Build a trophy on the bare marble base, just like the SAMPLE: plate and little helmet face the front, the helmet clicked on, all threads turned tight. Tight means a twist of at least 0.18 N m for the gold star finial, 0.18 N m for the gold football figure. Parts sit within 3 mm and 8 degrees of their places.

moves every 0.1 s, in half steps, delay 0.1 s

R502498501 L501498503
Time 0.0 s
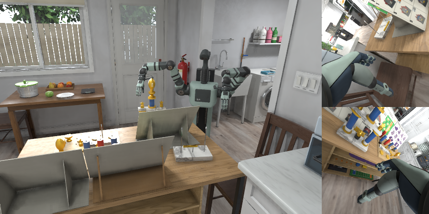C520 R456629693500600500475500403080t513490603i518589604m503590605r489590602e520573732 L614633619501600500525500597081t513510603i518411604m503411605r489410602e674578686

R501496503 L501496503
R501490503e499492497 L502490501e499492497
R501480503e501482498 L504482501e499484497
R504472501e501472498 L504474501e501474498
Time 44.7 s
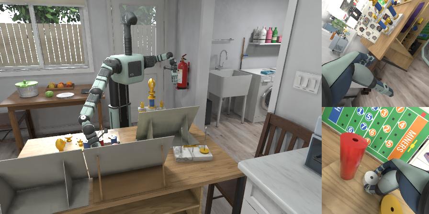C520 R421673504536593512531500405021t512516604i512563606m505537562r492534555e391598582 L529614738500600501486500599081t513510603i518411604m503410605r489410602e477570801

Rt500501500i500498500
Rt501505499i501494499m500500499r500500499
Rt501510498i502490498m500500497r500500497
Rt501511498i502489497
Rt501512498i502488497m500500497
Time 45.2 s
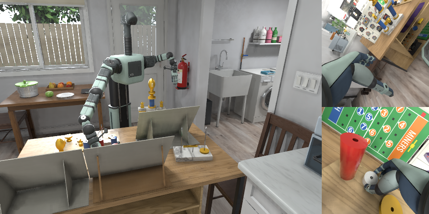C520 R421673504536593512531500405019t513517604i513561606m505537561r492534555e391598582 L529614738500600501486500599081t513510603i518411604m503410605r489410602e477570801

Ri501488497m500500497r500500498
Rr500500498
Rt501512498m500500497r500500498
hold
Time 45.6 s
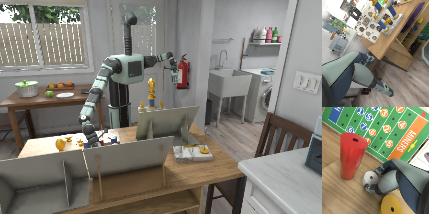C520 R421673504536593512531500405018t513517604i513560605m505537557r492534552e391598582 L529614738500600501486500599081t513510603i518411604m503410605r489410602e477570801

Ri501489498m500500498r500500498
R496492499499500502500m500500498
R498484499e502484492
R505482506500500500500m500501498r500501498e518470483
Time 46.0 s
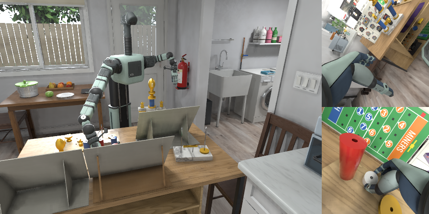C520 R421672504535593511531500405018t513518604i513561605m505537554r492534549e391598582 L529614738500600501486500599081t513510603i518411604m503410605r489410602e477570801

R502478507e534454477
R496470501e541448477
R493466496500502500500e533454483
R494462498500508500500r500501499e541442484
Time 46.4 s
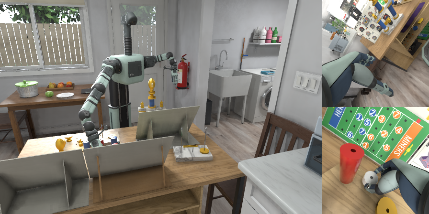C520 R422668504536593512531500405018t513518604i512561605m505538553r492535548e397589578 L529614738500600501486500599081t513510603i518411604m503410605r489410602e477570801

R498446499500518500500e560414483
R498434499499524502500e561404486
R500426500499528502500
R498418499500534500500
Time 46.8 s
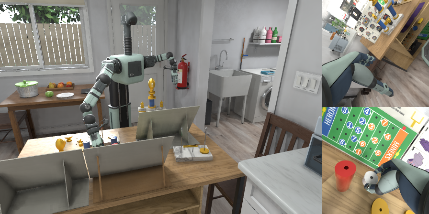C520 R422657503537593507518500402018t513518604i512561605m505538553r492536547e407574575 L529614738501600501486499599081t513510603i518411604m503410605r489410602e477570801

R499414497500536500500
R499416497502536501500
R499416496502536501500
R499416496500536500500
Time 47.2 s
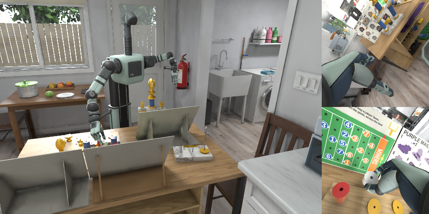C520 R422639502538593497492500400018t513518604i512561605m505538553r492536547e417553577 L529614738500600501486500599081t513510603i518411604m503410605r489410602e477570801

R500416494499536502500
R501414492499536502500
R502414492500536500500
R501416490500536500500e529454534
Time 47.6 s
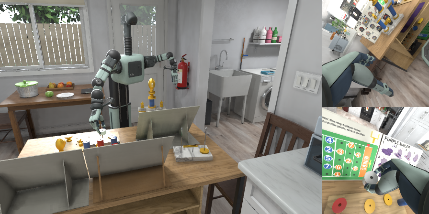C520 R422621500535593487466500406018t513518604i512561605m505538553r492536547e423538584 L529614738500600501486500599081t513510603i518411604m503410605r489410602e477570801

R500420487500536500500e526466529
R501428484500532500500
R502456488500520500500
R499484496500508500500
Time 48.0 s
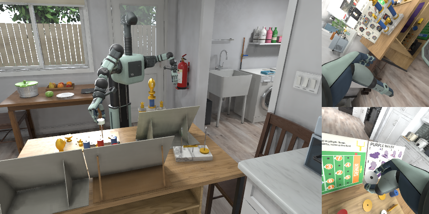C520 R422606497532593480445500417018t513518604i512561605m505538553r492536547e428529590 L529614738500600500486500599081t513510603i518411604m503410605r489410602e477570801

hold
hold
hold
hold
hold
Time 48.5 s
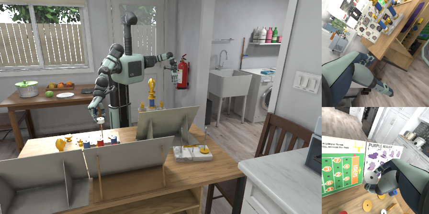C520 R422605497531593479443500418018t513518604i512561605m505538553r492536547e428529590 L529614738500600501486500599081t513510603i518411604m503410605r489410602e477570801

R497500501
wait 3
B501501500
B503505499
B505511498
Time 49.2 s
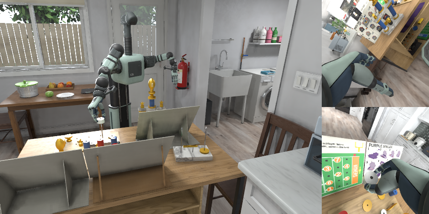C520 R422605497531593479444500417018t513518604i512561605m505538553r492536547e429529590 L529614738501600501486500599081t513510603i518411604m503410605r489410602e477570801

B508518497
B512524497
B515529496
B517535495
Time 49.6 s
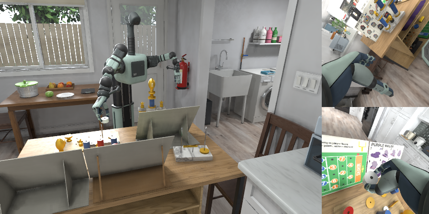C520 R428605500531593479443501418018t513518604i512561605m505538553r492536547e435529593 L537614740501600501486500599081t513510603i518411604m503410605r489410602e485570804

B519540494
B522545493
B525549492
B527553492
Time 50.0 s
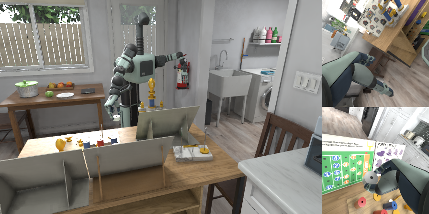C520 R443605507531593478441501419018t513518604i512561605m505538553r492536547e450529600 L556614745501600501488499599081t513510603i518411604m503410605r489410602e503570809

B528556492
B530560491
B531563490
B532565490
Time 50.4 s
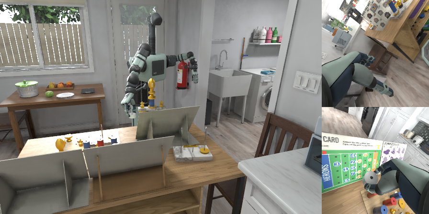C520 R463605516530593478439501421018t513518604i512561605m505538553r492536547e472529608 L582614751501600501491499600081t513510603i518411604m503410605r489410602e530570817

B533566490
B534567490
B534568489
B534567490
